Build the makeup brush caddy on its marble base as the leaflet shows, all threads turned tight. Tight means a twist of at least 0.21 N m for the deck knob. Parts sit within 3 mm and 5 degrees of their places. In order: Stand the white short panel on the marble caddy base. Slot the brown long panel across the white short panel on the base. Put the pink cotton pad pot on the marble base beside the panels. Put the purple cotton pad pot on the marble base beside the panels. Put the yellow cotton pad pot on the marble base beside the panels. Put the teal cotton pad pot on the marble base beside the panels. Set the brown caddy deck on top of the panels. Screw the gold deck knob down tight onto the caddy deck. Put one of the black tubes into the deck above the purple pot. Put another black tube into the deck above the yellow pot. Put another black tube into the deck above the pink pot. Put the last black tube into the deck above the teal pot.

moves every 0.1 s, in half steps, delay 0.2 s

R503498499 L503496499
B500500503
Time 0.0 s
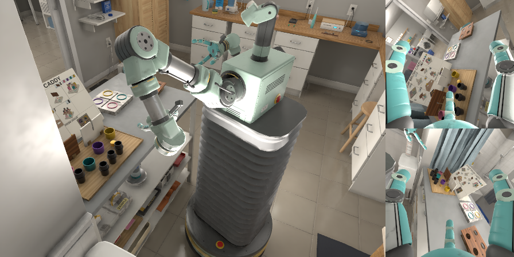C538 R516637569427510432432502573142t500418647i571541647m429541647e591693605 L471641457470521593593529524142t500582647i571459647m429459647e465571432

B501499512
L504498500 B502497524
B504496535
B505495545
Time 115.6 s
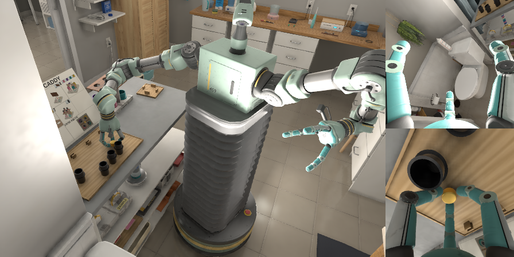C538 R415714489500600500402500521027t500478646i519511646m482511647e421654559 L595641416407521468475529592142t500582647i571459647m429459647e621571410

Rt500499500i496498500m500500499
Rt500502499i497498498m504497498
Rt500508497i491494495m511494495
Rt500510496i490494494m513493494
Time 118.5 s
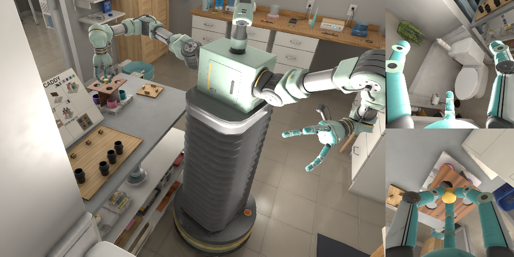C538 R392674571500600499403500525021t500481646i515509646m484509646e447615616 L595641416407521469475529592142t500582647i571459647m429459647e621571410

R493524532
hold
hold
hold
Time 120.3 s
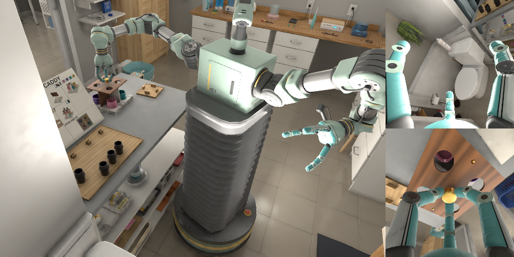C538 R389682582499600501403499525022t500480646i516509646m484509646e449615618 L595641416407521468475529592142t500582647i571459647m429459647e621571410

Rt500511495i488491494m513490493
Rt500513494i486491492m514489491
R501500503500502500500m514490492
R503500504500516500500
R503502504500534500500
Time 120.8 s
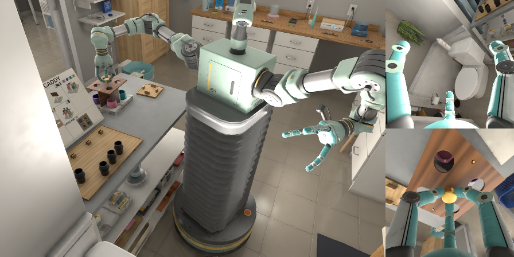C538 R389682582499600501403499526021t500480646i516509646m484509646e449616618 L595641416407521468475529592142t500582647i571459647m429459647e621571410

R503502504500558500500
R503502504500580500500
R504502502500598500500
R504502502499608502500
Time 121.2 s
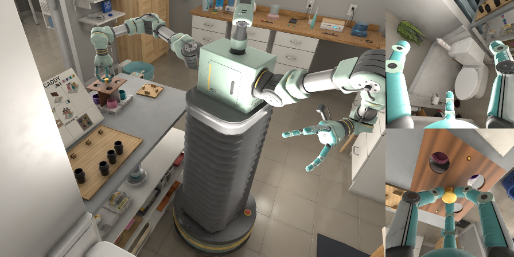C538 R389682582499600501416499555021t500480646i516509646m485509646e449616618 L595641416407521468475529592142t500582647i571459647m429459647e621571410

R504502502499614502500
R504502502499618502500
R504502502497620501500
R504504502497620501500
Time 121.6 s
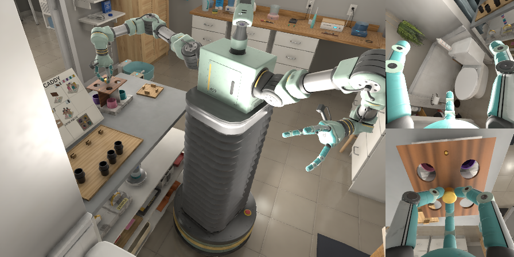C538 R389682582499600501456499590021t500481646i516509646m485509646e449616618 L595641416407521468475529592142t500582647i571459647m429459647e621571410

R504504502497620501500m513489492
R504502502500618500500
R504502500500618500500
R504504500500618500500
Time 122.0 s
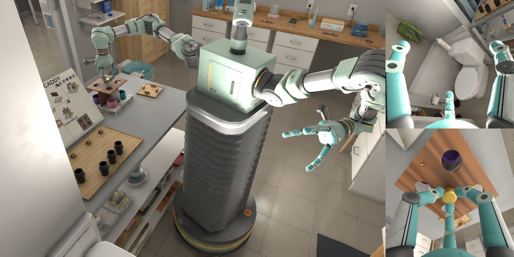C538 R389682582499600500527500596021t500480646i516509646m485509646e450616618 L596641416407521468475529592142t500582647i571459647m429459647e621571410

R503504499499620502500
R503504499499620502500
R503504499497620501500
R503502499498620499500
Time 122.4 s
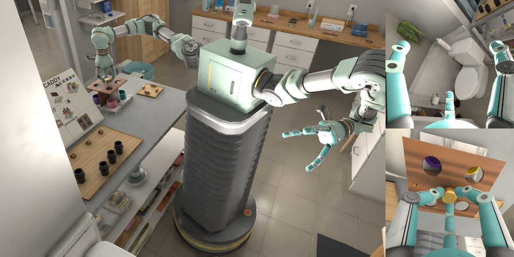C538 R389682582498600501580501560021t500480646i516509646m485509646e450617618 L596641416407521468475529592142t500582647i571459647m429459647e621571410

R503502499498620499500
R501502498498618499500
R501502498500618500500
R500502500499618502500
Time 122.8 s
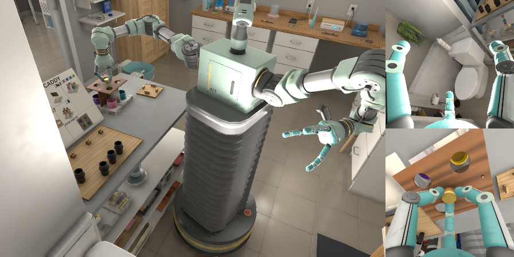C538 R389682582499600501600501507021t500480646i516509646m485509646e450618618 L595641416407521468475529592142t500582647i571459647m429459647e620571410

R500502500499620502500
R500500500499620502500
R500500500497620501500m512488492
R500500500497620501500
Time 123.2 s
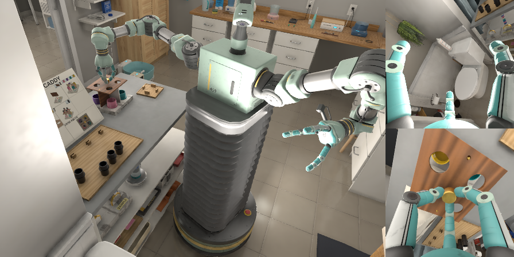C538 R389682581498600501584502446021t500480646i516508646m485509646e449618618 L595641416407521468475529592142t500582647i571459647m429459647e620571410

R500498500497618501500
R500498500498618499500
R500498500498618499500
R499498502500620500500t500511495i489493494m510490494
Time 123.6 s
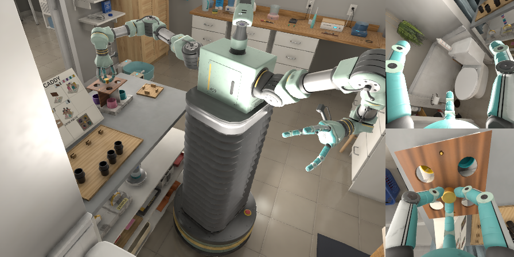C538 R389682581499600501526501403021t500480646i516508646m484508646e449619618 L595641416407521468475529592142t500582647i571459647m429459647e621571410

R501496503499618502500t500509496i491495496m508492496
R501496503499618502500
R501496503499618502500t500510496
R501498503499618502500
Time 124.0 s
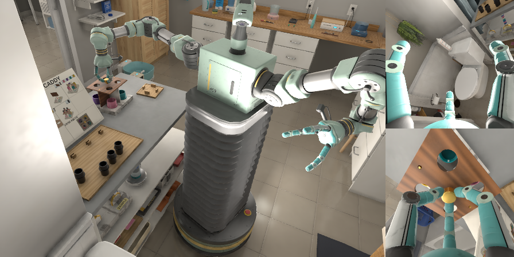C538 R389682581499600501470501405022t500480646i516509646m484508646e449620618 L595641416407521468475529592142t500582647i571459647m429459647e621571410

R501496503499618502500
R503496504497618501500
R503498504497618501500
R505502507500602500500
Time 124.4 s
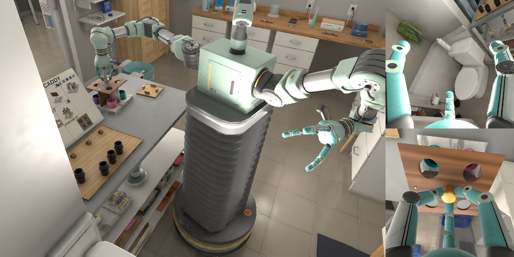C538 R389682582499600501418500442022t500480646i516509646m484509647e449620618 L595641416407521468475529592142t500582647i571459647m429459647e621571410

R504498502500568500500
R502498501t500511495i490492494m510490493
Rt500512495i488491494m512489493
R502498501499504502500t500511495i490493494m510490494
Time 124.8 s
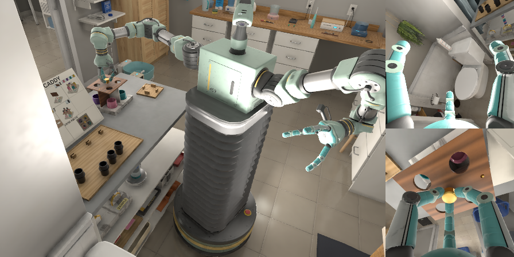C538 R389682582499600501401499483022t500480646i516509646m484509646e449623618 L595641416407521468475529592142t500582647i571459647m429459647e621571410

Rt500510496i491494495m508492495
Rt500511495i489493494m510491494
Rt500510496i491494496m508491496
hold
